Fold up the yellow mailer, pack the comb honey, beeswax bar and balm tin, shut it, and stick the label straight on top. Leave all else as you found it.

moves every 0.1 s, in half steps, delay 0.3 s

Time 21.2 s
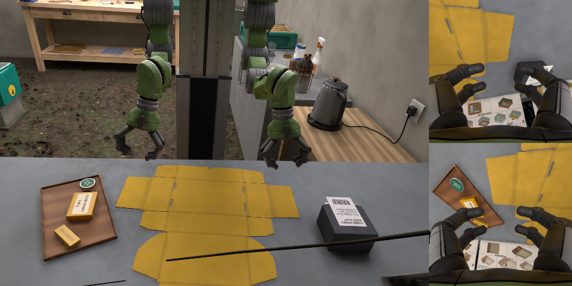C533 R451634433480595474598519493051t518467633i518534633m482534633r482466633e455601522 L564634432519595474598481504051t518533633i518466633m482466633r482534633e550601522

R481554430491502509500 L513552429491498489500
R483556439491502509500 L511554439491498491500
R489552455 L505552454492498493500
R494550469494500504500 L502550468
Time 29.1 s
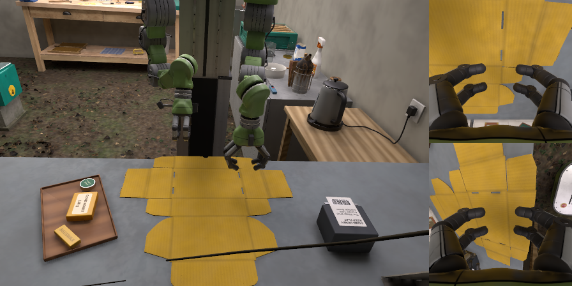C533 R482643475502592460499540592045t518469631i518531631m482531630r482469630e450616564 L535644442502600492600499508045t518531630i518469631m482469631r482531631e542598523

R500500502
hold
R500502504 L500500504
R499514510 L498508504
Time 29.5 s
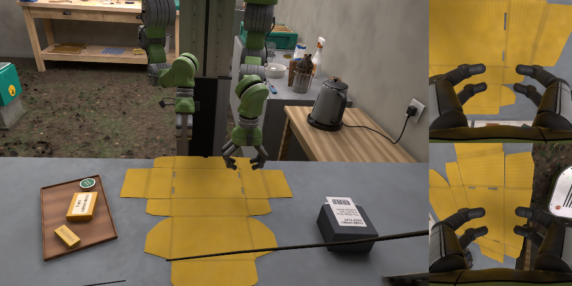C533 R483643477503592461493539592045t518469631i518531631m482531630r482469630e449616565 L534644442501600493600499508045t518531630i518469631m482469631r482531631e542598522

R499532518 L496518502500500502500
R496558528 L492534501
R495578534 L488548501
R496580528 L488558501
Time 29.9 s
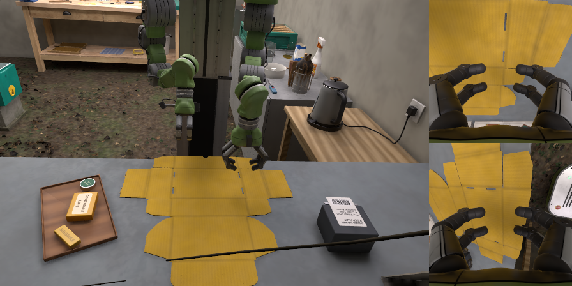C533 R483645478503592461493539592045t518469631i518531631m482531630r482469630e449616566 L533645443501600493600499508045t518531630i518469631m482469631r482531631e542598522

R499568518 L486560501
R499548510 L486560501
R500528504 L488558501
R500512500 L492548501
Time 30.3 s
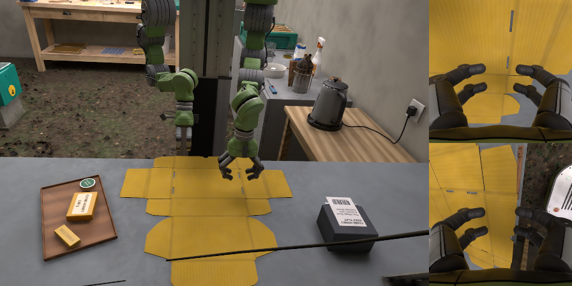C533 R482658483503592461493539592045t518469631i518531631m482531630r482469630e444620573 L531654443501600493600500508045t518531630i518469631m482469631r482531631e541602523

L496536502
L498528502
L500522502
L502520504
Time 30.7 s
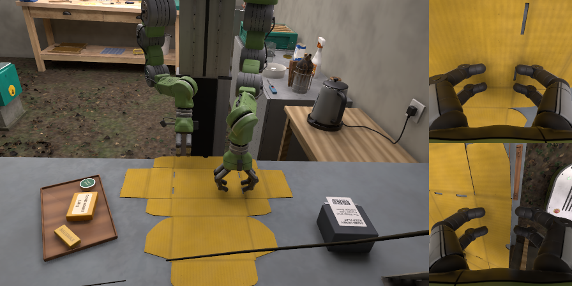C533 R482666484503592461493539592045t518469631i518531631m482531630r482469630e443621575 L529668442501600493600500508045t518531630i518469631m482469631r482531631e540606523

R502500500 L502522504i500499502
L502522504t500500502i500499503
hold
Lt500500503i500499504
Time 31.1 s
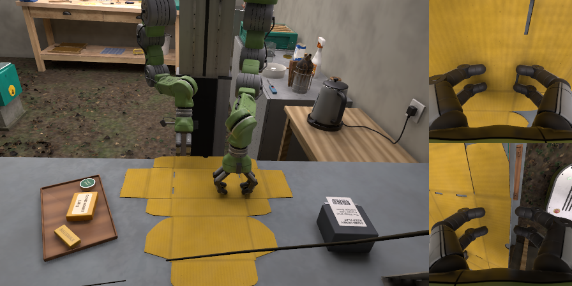C533 R482666485503592461493539592045t518469631i518531631m482531630r482469630e443621575 L528670442500600493600500508045t518531629i518470628m482469631r482531631e540607522

hold
Lt500500503i500498504
Lt500500504i500498505
R500502496
R502502494
Lt500501504i500497505
hold
R500502498
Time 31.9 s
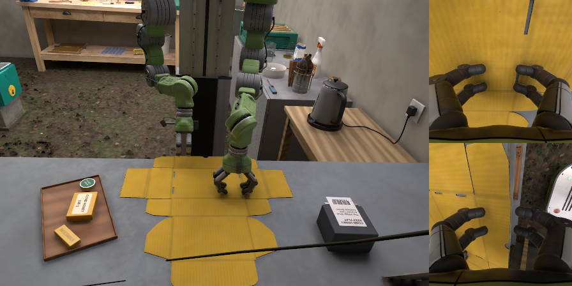C533 R482666485503592461493539592045t518469631i518531631m482531630r482469630e444621575 L528669442500600493600500507045t518531630i518470629m482469631r482531631e540607522

Li500497505
R500502498 L502526504
R500506498 L502528504i500496505
R500514498 L502530504
R500522496 L502534504
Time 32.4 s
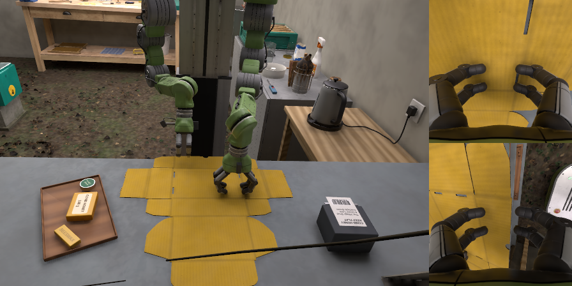C533 R482666484503592461493539592045t518469631i518531631m482531630r482469630e444621575 L528669442500600493600500507045t519530631i518470630m482469631r482531631e540607522

R500526494502498500500 L502538504t500502503
R503520492 L502540504i500495505
R503512488 L502542504
R503506484
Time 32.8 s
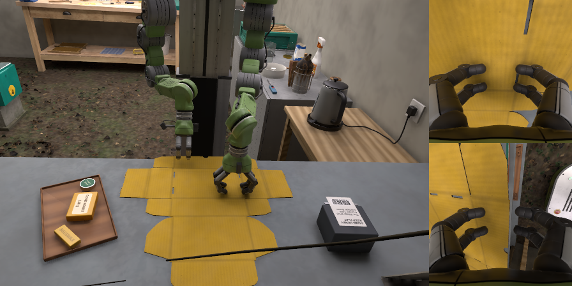C533 R482669484503592461493539592045t518469631i518531631m482531630r482469630e444622575 L528669442500600493600500507045t519531630i518470630m482469631r482531631e540607522

R501502482 Lt499501504i500494506
R501498482
R501492486 Lt499501505
R503488490 L502540504500500500500
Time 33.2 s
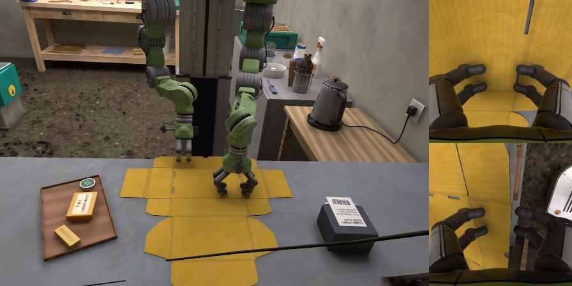C533 R482671483503592461493539592045t518469631i518531631m482531630r482469630e444623574 L528669442500600493600500507045t519531630i518470629m482469631r482531631e540606521

R503486490 Lt500502505i500493507
R503482484502500500500
R504480476506500500500
R508476473508500501500 Lt500502505
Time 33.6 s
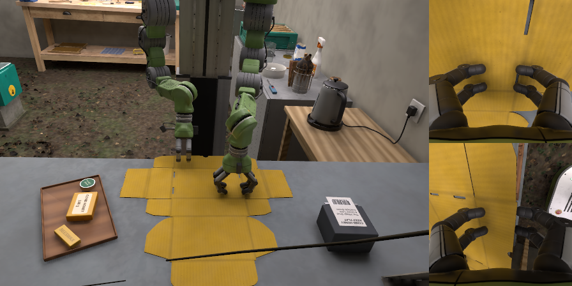C533 R482669481503592461493539592046t518469631i518531631m482531631r482469630e445622572 L528669442500600493600500508045t518530630i518470629m482469631r482531631e540606521

R514470469508502501500 Lt500502506i500492507
R522462470i500497499m500497499
R528460470i500496499m500496499
R530462468502500500500 Li500492507
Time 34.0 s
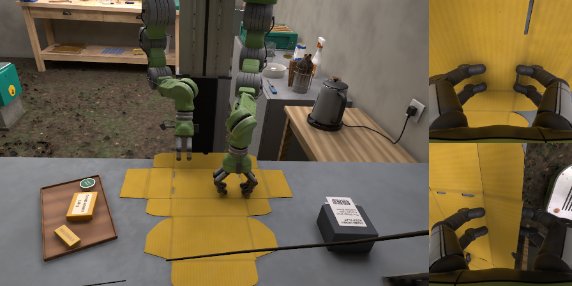C533 R483666478503593464492536593048t518469631i518533631m482533631r482469630e448622568 L528669442500600493600500507045t518531630i518470629m482469631r482531631e540606521

R531462462i500495498m500495498 Lt500503505i500491507
R529468456i500495498m500495498
R528476452i500495498m500495498
R520488445i500495499m500495499
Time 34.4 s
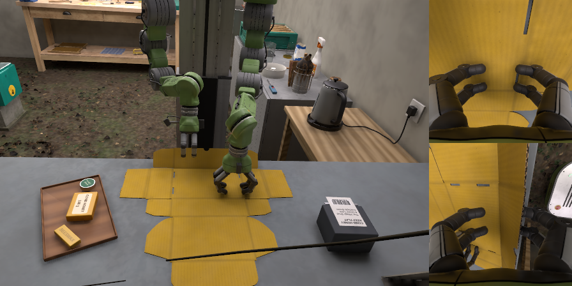C533 R488657473503594466493535594048t518469631i518533631m482533631r482469630e452620560 L528669442500600493600500507045t518530630i518469630m482469631r482531631e540606521

R513496441i500495499m500495499 Lt500504505
R508508442 Li500490507
R508518444
R506528448
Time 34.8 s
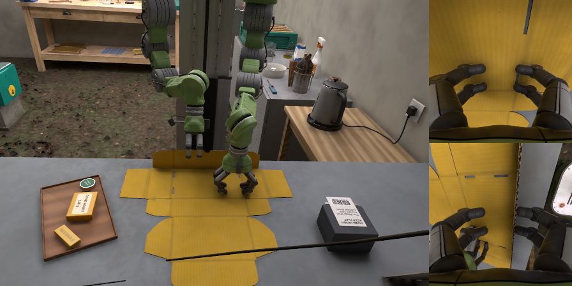C533 R493653464502594466493534594046t518469631i518531630m482531630r482469630e457617551 L528669442500600493600500507045t519530630i518469630m482469631r482531631e540606521

R505532454i500498500m500498500
R504528468
R502520478i500499500 Lt499504506i500489508
R501516486i500499501m500499501
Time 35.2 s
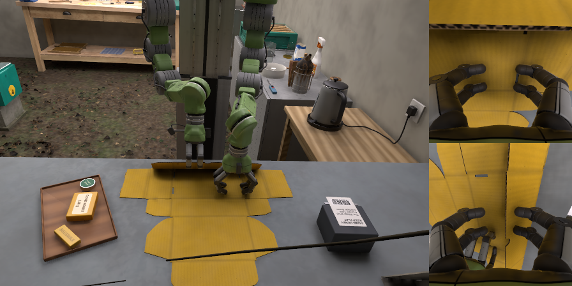C533 R494657454503594466493534594044t518469631i518529630m482529630r482469630e460616542 L528669442500600493600500507045t519530630i518470630m482469631r482531631e540606521

R501514488m500499502
Ri500499502 Lt500505505i500488507
hold
Rm500499503 Li500488506
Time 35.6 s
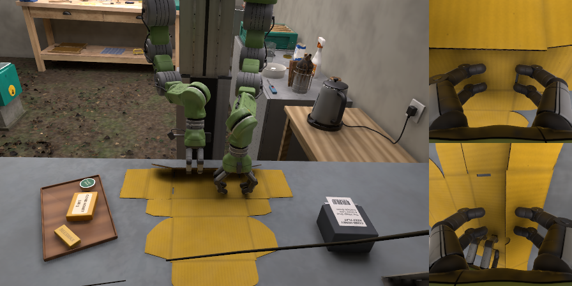C533 R494658452503594466493534594045t518469631i518530629m482530629r482469630e461616539 L528669442500600493600501508044t518530631i518470631m482469631r482531631e540606521

Ri500499503
R501512490t500505500i500497502m500496502r500504500
R501506492t500511500i500491501m500491501r500509500 Lt500506504i500487506
R501496492500502500500t500512500i500488501m500488501r500512500
R497476490502506498500i500488500m500488500r500505500
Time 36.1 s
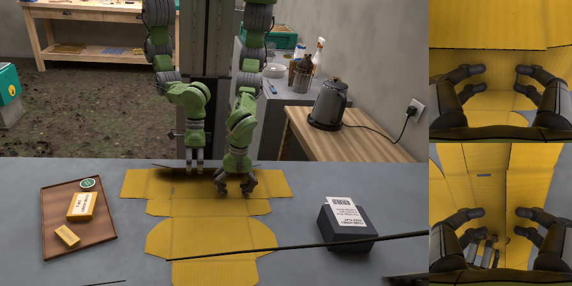C533 R494658451503594466493534594045t518469631i518531630m482531630r482469630e461616539 L528669442500600493600501508045t518530631i518470631m482469631r482531631e540606521

R491458487504512498500t500499500i500494500m500494500r500505500
R481450483506522496500t500497500i500496500m500502500
R475456480510530497500t500499500i500498500m500504500 L502542506i500486507
R472474476512534495500t500503500 Lt499506505
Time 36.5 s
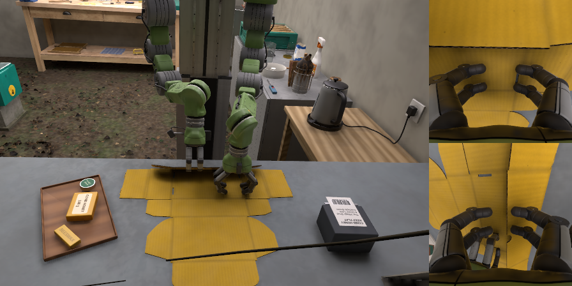C533 R494655451503594467494533594025t518481631i518522631m482523631r482479631e461615539 L528669442500600493600501508045t519530630i518470630m482469631r482531631e540606521

R470492474512534495500t500501499i500496498m500493498r500504499
R470506474512534495500t500501500i500499500m500499500r500501500 Lt499507505
R470510474514536495500t500501500i500501500m500495500r500499500
R468512474514536495500t500504499i500495498m500496498r500505498 Li500485507
